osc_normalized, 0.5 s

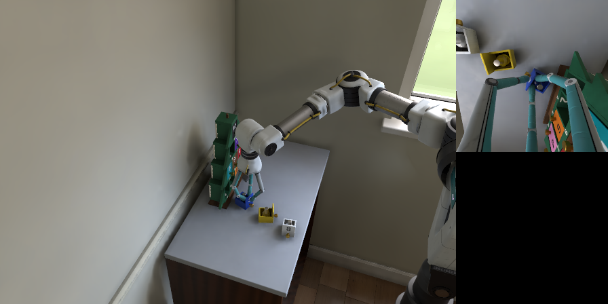R 619 -186 830, 0 0 -100, 94 -34 0, 15, tips 0 -13 199, 13 7 199, -12 7 199. Base. Camera 294 797 1912, 29 -71 -64, -93 -37 -1

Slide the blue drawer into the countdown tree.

[0.000, 0.000, 0.000, 0.000, 0.000, 0.000, 0.95, 0.000, 0.017, -0.004, -0.036, -0.018, 0.007, 0.006, -0.008, 0.002, 0.000, 0.000, 0.000]
